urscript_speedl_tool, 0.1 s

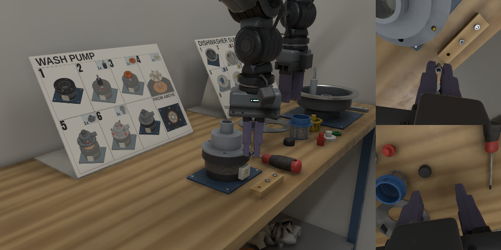R 272 224 946, 0 100 0, -71 -1 -70, 46. L 130 274 689, 0 100 0, 99 0 -15, 10. Base. Camera 374, 0 31 95, 100 0 0

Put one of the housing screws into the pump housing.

speedl(in_tool([0.000, 0.000, 0.000, 0.00, 0.00, 0.00]), a=5) # right
rq_move(130) # right
speedl(in_tool([0.074, -0.148, -0.093, 0.03, -0.07, 0.06]), a=5) # left
rq_move(254) # left
set_base([0.000, 0.000, 0.00])
